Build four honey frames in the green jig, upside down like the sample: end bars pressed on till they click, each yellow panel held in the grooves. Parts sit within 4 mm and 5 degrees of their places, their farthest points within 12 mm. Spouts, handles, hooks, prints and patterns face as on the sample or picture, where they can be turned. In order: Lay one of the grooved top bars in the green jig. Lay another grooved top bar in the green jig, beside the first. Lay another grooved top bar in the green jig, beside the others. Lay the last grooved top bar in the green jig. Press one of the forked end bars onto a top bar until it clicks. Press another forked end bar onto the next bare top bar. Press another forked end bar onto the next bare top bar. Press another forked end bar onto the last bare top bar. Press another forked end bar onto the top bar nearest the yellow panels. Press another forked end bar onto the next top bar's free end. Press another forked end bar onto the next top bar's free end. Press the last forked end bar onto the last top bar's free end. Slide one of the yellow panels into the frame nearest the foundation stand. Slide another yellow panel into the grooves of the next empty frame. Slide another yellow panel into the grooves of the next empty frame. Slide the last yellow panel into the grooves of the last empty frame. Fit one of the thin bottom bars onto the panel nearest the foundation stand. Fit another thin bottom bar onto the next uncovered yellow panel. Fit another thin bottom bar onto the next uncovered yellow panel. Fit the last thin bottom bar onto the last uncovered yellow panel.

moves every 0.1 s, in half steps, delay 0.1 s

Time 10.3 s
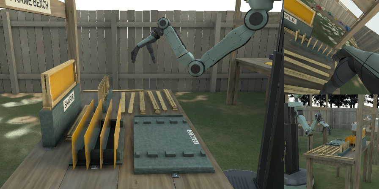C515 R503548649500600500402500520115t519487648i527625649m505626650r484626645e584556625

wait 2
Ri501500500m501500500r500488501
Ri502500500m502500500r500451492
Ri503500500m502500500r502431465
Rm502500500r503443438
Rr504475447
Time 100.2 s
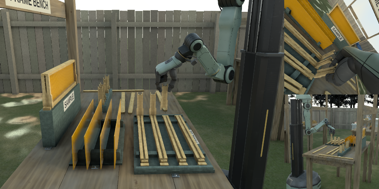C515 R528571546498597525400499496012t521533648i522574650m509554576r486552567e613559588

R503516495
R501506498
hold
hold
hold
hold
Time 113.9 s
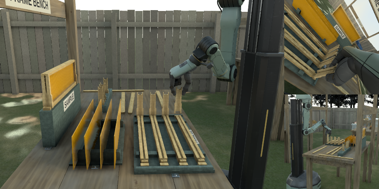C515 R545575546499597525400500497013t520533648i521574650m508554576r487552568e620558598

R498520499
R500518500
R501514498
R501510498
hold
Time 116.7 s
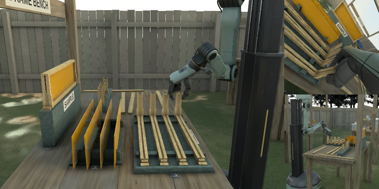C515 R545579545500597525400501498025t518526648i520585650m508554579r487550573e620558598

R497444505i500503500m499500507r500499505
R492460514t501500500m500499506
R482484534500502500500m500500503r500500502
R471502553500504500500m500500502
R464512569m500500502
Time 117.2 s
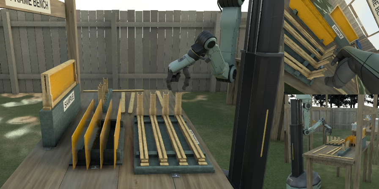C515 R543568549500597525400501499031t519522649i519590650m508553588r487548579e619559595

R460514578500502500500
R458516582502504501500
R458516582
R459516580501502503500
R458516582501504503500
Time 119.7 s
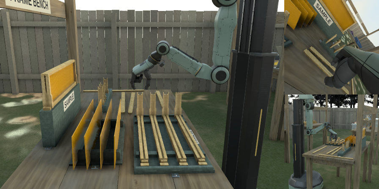C515 R495581597500597525400501495030t520522648i519590650m508553590r487548580e606559587

B520501531
R505498503 B510500516
R505498504
hold
hold
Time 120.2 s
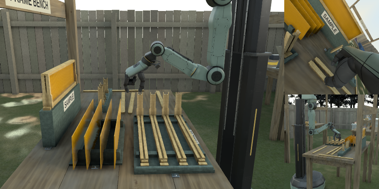C515 R489580585498597525401501487030t520522648i519590650m508553590r487548580e598559583

hold
hold
hold
hold
R493496510
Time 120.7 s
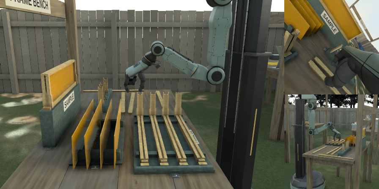C515 R489580586498597525401501488030t520522648i519590650m508553590r487548580e598559583

R484494521
R469492539500502500500
R455488554
R444482569500504500500
R436480576
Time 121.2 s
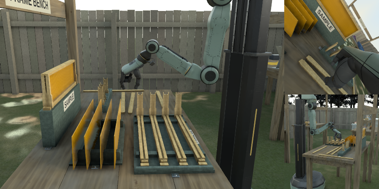C515 R481578596498597524401501489030t520522648i519590650m508553590r487548580e591559584

R436480578500504500500
R435480580
R435478580501504503500
R437478579501504503500
R436480578502504501500
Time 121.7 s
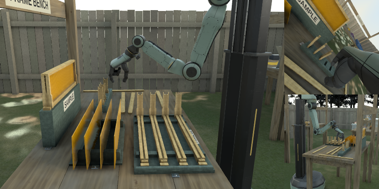C515 R463572618499597524400501492030t520522648i519590650m508553590r487548580e570555590

R436480578502504501500
R436480578501504503500
R438482577
R445490567501502503500
R455500554501504503500
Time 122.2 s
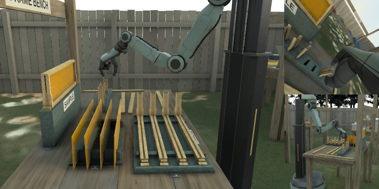C515 R445567640499597524400501495030t520522648i519590650m508553590r487548580e551545602

R472512531
R488520512
R497516501
hold
R501500498500500500500
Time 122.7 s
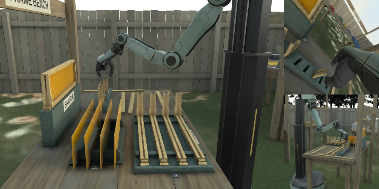C515 R440570646499597524400500497030t520522648i519590650m508553590r487548580e545542606

hold
R500502500t500501500i500498500
R501508498t500505500i500495500
R501516498i500494500
R500526500500498500500t500504500i500494500
R500534500t500503500i501494500
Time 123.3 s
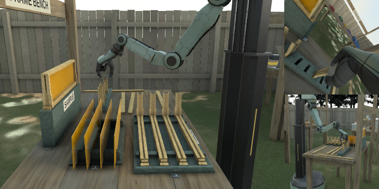C515 R440573646499597524400500497024t520526649i520585650m508553590r487548580e546542605

R500536500t500503500i501494500
R498534499t500504500i501494500
R501524498t499504500i500494500
R501516498t499504500i500494500
Rt500504500i501494500
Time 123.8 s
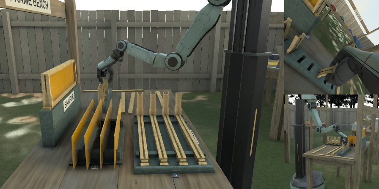C515 R440581646499597524400500496015t520531649i521577650m508553590r487548580e548543605

Ri501496499
Rt501510498i501490497m500500497r500500497
Rt502516495i502484494m500499496r500500496
Rt502518495i503483494
Rt502519495i503481494m500500496r500500497
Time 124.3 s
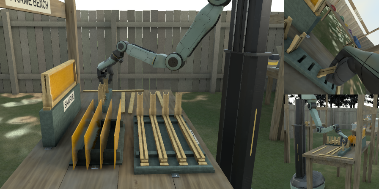C515 R440582646499597524400500496012t519533649i521574650m508553587r487548577e548543605

Ri503482494m500500496r500500497
Rm500500496r500500497
R500498500m500500496r500501497
R500488500m500500496r500501497
R500472500
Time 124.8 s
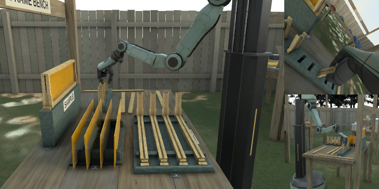C515 R440582646499597524400500496012t519533649i521574650m508552580r487549572e548543605

R501450498m500500497r500501497
R503432495
R510436478m500501498r500501498
R519452458
R531476433m500501499r500502499
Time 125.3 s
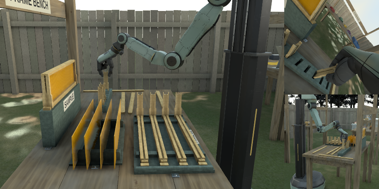C515 R441568644499597524400500496012t519533648i521574650m508553577r487550568e546542605

R538492412
R543500401
R544502399
R543502401
R543502401
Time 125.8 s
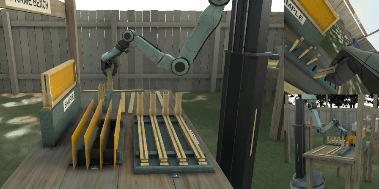C515 R451565621498597525400499496012t519533648i521574650m508554576r487552567e556549594

R545502402
R543502401
R543502401
R543502401
R543502401
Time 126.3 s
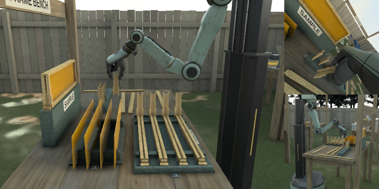C515 R463565593498597525400499496012t519533648i521574650m508554576r487552567e567554584

R543500401
R541500400
R540502399
R537504400
R535504399
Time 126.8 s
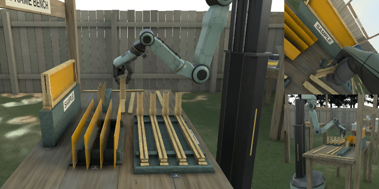C515 R475565565498597525400499496012t519533648i521574650m508554576r487552567e575556577

R533504399
R531504398
R529504399
R527504398
R523506396
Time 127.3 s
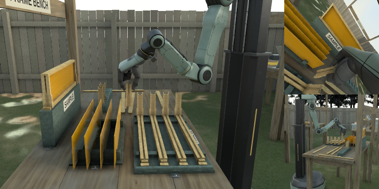C515 R484566537499597525400499496012t519533648i521574650m508554576r487552567e576555569

R522506395
R522506395t503519495
R520506395
R517508396
R515508395
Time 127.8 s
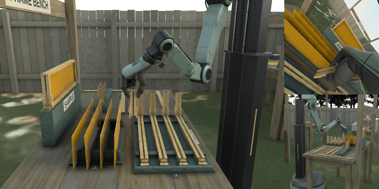C515 R490568508499597525400500496012t520533649i521574650m508554576r487552567e572552555

R515508395
R515508395
R517508396
R517506396
R515506395
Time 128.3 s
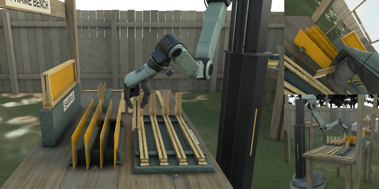C515 R495571478499597525400500496012t520533649i521574650m508554576r487552567e569543537

R514508397
R515508401
R512506407
R511504415
R510504425
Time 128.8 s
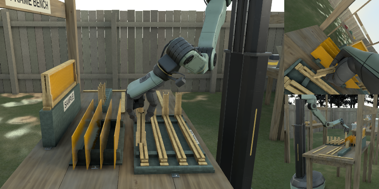C515 R499573450499597525400500496012t520533649i521574650m508554576r487552567e566528518

R509504438
R505504456
R503502475
R501500489
hold
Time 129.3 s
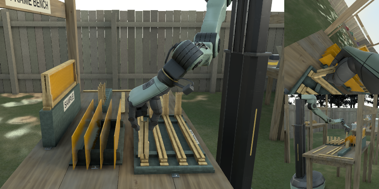C515 R501574435499597525400500496012t520533649i521574650m508554576r487552567e565514505

R499500502
hold
hold
hold
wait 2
R503504499501502498500
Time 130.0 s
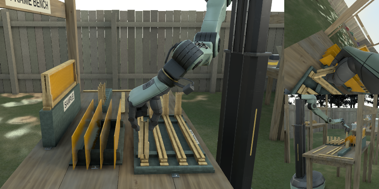C515 R501574434499597524400500496012t520533649i521574650m508554576r487552567e565514505

R504510500
R503514499
R500518500501500498500
R500516500
R500514500
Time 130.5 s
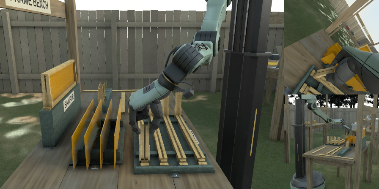C515 R502577434500597525400501497012t520533649i521574650m508554576r487552567e565513504

R500508500
hold
hold
hold
R500506500t505531489i505471488m500500501r500499501
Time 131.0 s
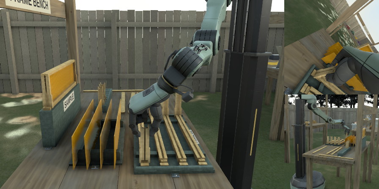C515 R502579434501597525400501497012t520533649i521574650m508554576r487552567e564512504

R500512500t507546480i509458478
R500516500t507548478i508455475
R501518503t507547478i508454475
R503524503500500500500m500500499r500500499
R501528503
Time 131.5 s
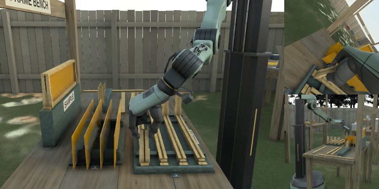C515 R501581434500597524400501497010t519535648i521575650m508554577r487551568e564511503

R499522502
Rt506546478i510453474
hold
hold
R501510503t503525492i505474490
R501504503t501500500i500499500
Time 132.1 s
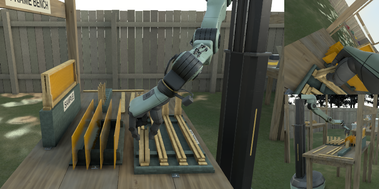C515 R501582434500597524400501497011t519535648i521574650m508554576r487551567e564511503

R502502501t500499500i499500500
Ri498501500
Rt500501500
Rt500500499i500501500
Ri500501499
R498492499t500496499i499506499m500500502r500499502
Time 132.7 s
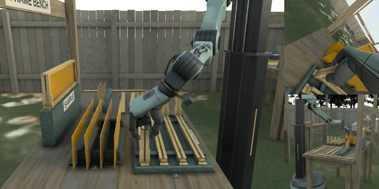C515 R502582434500597525400501497015t519531648i521577651m508554576r487551567e565512504

R500478500t500493500i499509499m500500503r500498506
R500454500t500491501i499510500m500499509r500499507
R499438502i499508500m500500507r500499507
R495442511t500497501m500500507r500499506
R491462524m500500506r500499505
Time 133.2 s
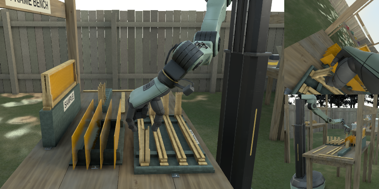C515 R501573434500597524400501497029t519523648i519588650m508553584r487549575e565513505

R480482548
R469494572
R463502591
R461504599
R460504601
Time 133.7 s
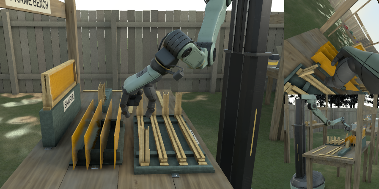C515 R495567450500597524400501497031t519522649i519590650m508553589r487548580e564526516

R459504600
R460502601502500501500
R461502599
R459502598
R459502600
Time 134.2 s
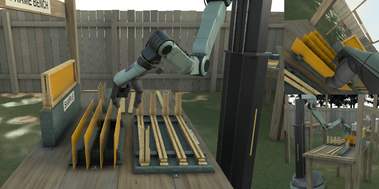C515 R484568478500597524400501497031t519522649i519590650m508553589r487548580e562539535

R459504600
R459502598
R461502599
R460502601
R459502600
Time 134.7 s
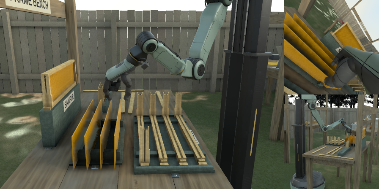C515 R473569506500597524400501497031t519522649i519590650m508553589r487548580e561546550

R459502598
R461504599
R461502599501498503500
R459502598
R459502598
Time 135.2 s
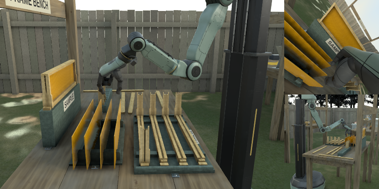C515 R461569536499597524400500496031t519522649i519590650m508553589r487548580e560550565

R459500598
R459502600
R460502601
R461500599
R463500591
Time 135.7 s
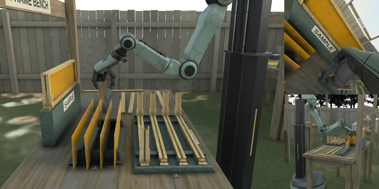C515 R451570562499597524400501496031t519522649i519590650m508553589r487548580e557550573

R467502582
R477502560
R486500535
R492500516
hold
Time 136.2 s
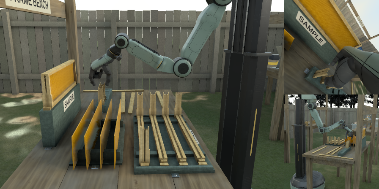C515 R443570581499597524400500496031t519522649i519590650m508553589r487548580e552548579

hold
hold
hold
R501508498t500504500i500498501
R501516498t500506500i500496501
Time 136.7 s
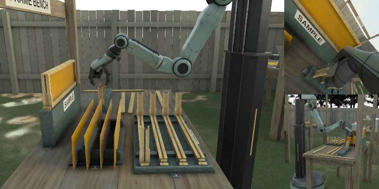C515 R443570581499597525400500496031t519522649i519590650m508553589r487548580e552548579

R501528498t500506500i500495500
R500536500t500505500i501493500
R500536500t500505500i501493500
R500532500499500502500t500505500i501494500
R501524498t500505500i501493500
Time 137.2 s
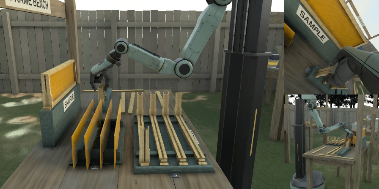C515 R443579581499597525400500496018t519531649i520582650m508553589r487548580e555549580

R501514498t500505500i500494500
R500508500t500505500i500494500
Rt501504499i501495499
Rt501511497i502488496m500500497r500500497
Rt502517495i503482494m500499496r500500496
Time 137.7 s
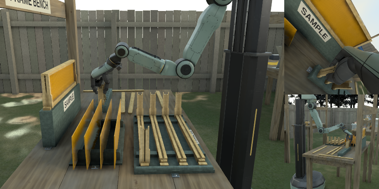C515 R443582581498597525400499496012t519534649i520577651m508553589r487548580e556550580

Rt502518494
Rt502520494i503482494m500500496r500500497
Rm500500496r500500497
Rt502519495i503481494m500500496r500500497
R500496500m500500496r500501497
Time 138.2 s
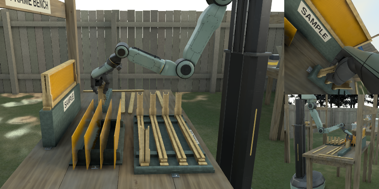C515 R443582581498597525400499496011t519535649i521576650m509553583r487548574e556550580

R500486500m500500496r500501497
R500474500
R501452498m500501497r500501497
R504432495
R518436484
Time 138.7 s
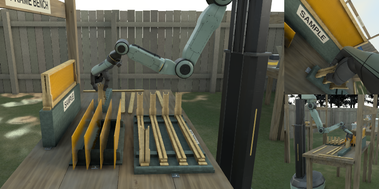C515 R443576581498597525400499496011t519535649i521576650m509553578r487550570e554549580

R534454469m500501499r500502499
R553474452
R569492437
R578502430
R579502428
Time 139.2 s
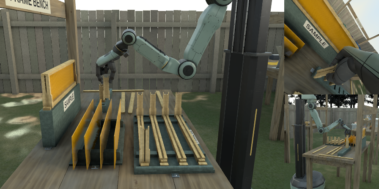C515 R454565571498597524400499496012t519535649i521576650m509554576r487552568e559551576

R579502428
R579502428
R579502428
R578502426
R577502423
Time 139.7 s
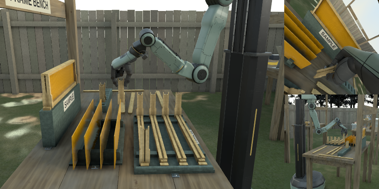C515 R478565549497597525400498496012t519535649i521576650m509554576r487552568e575556571

R573504421
R567504416
R562504414
R559506410
R553506408
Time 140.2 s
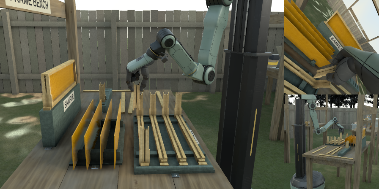C515 R495565528498597525400499496012t519535649i521576650m509554576r487552568e580556568

R548508405
R542508403
R535508399
R530508397
R525510397
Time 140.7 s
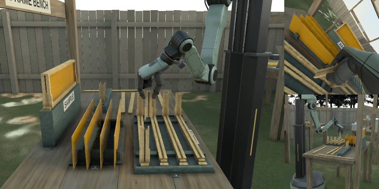C515 R508567501498597525400499496012t519535649i521576650m509554576r487552568e580553556

R521510397
R517510396
R514510397
R513510396
R513510396
